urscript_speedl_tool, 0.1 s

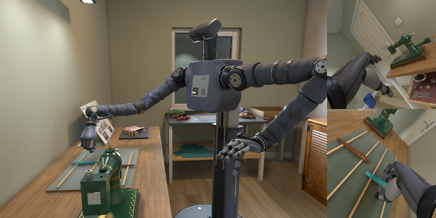R -376 390 1054, 1 100 1, 9 1 -100, 17, tips 16 25 106, 17 69 108, 6 44 74, -10 41 66, -21 39 59. L 222 307 685, -60 70 -39, 58 72 39, 96, tips 15 12 123, 21 -106 124, 4 -106 125, -13 -107 122, -28 -104 102. Base. Camera 459, 0 16 99, 100 1 0

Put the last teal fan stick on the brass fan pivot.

speedl(in_tool([-0.024, 0.060, 0.071, -0.05, -0.02, 0.10]), a=5) # right
rq_move(210) # right
set_thumb([0.000, 0.000, 0.000]) # right
set_index([0.000, 0.000, 0.000]) # right
set_middle([0.000, 0.000, 0.000]) # right
set_ring([0.000, 0.000, 0.000]) # right
set_little([0.000, 0.000, 0.000]) # right
speedl(in_tool([0.000, 0.000, 0.000, 0.00, 0.00, 0.00]), a=5) # left
rq_move(0) # left
set_thumb([0.000, 0.000, 0.000]) # left
set_index([0.000, 0.000, 0.000]) # left
set_middle([0.000, 0.000, 0.000]) # left
set_ring([0.000, 0.000, 0.000]) # left
set_little([0.000, 0.000, 0.000]) # left
set_base([0.000, 0.000, 0.00])
